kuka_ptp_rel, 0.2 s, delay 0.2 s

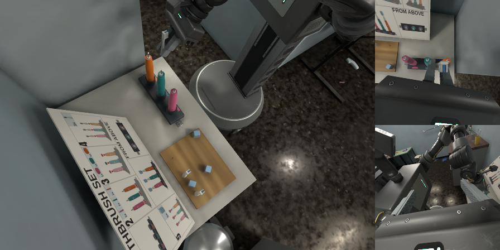R joints 94 43 -28 113 -65 53 -75, 351 -138 1288, -29 89 -35, 96 29 -5, 110. L joints 126 9 -112 114 -69 -9 11, 565 71 1010, 59 -1 -81, -4 -100 -1, 12. Torso joints 633. Base. Camera 754 425 1500, -27 -24 -93, -87 49 12

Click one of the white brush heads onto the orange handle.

R: PTP_REL {A1 -0.10, A2 0.19, A3 0.29, A4 0.22, A5 0.10, A6 0.12, A7 0.21}
L: PTP_REL {A1 -0.96, A2 -2.22, A3 0.07, A4 -2.19, A5 -0.12, A6 -0.17, A7 0.17}
L: GRIP(0.0)
